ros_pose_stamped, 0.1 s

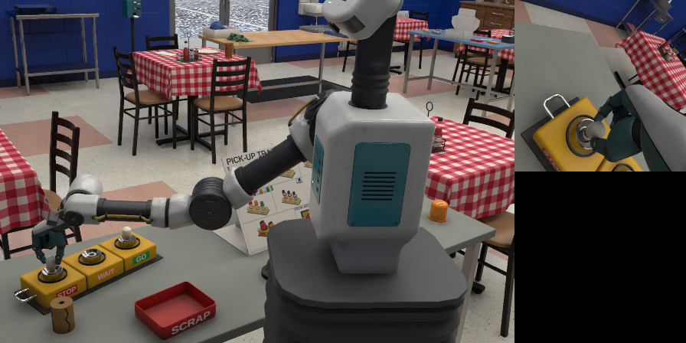R 667 -322 99, 0 0 -100, 93 -37 0, 9, tips 11 30 124, 19 63 125, 6 45 69, -10 41 62, -21 41 56. Base. Camera 265 963 854, -8 -93 -37, -100 7 4
pose: {position: {x: 0.6674, y: -0.3224, z: 0.0990}, orientation: {x: 0.828, y: 0.561, z: 0.001, w: 0.001}}
gripper: {position: 0.0093}
thumb: {thumb_x: 0.0105, thumb_y: 0.0298, thumb_z: 0.1242}
index: {index_x: 0.0190, index_y: 0.0633, index_z: 0.1250}
middle: {middle_x: 0.0063, middle_y: 0.0449, middle_z: 0.0687}
ring: {ring_x: -0.0096, ring_y: 0.0413, ring_z: 0.0624}
little: {little_x: -0.0210, little_y: 0.0406, little_z: 0.0560}
base: {forward: 0.0000, left: 0.0000, turn_left: 0.000}

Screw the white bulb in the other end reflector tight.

pose: {position: {x: 0.6669, y: -0.3218, z: 0.0992}, orientation: {x: 0.828, y: 0.561, z: 0.001, w: 0.001}}
gripper: {position: 0.0000}
thumb: {thumb_x: 0.0176, thumb_y: 0.0431, thumb_z: 0.1204}
index: {index_x: 0.0170, index_y: 0.0523, index_z: 0.1210}
middle: {middle_x: 0.0063, middle_y: 0.0449, middle_z: 0.0688}
ring: {ring_x: -0.0096, ring_y: 0.0413, ring_z: 0.0626}
little: {little_x: -0.0206, little_y: 0.0406, little_z: 0.0560}
base: {forward: -0.0002, left: -0.0001, turn_left: 0.000}
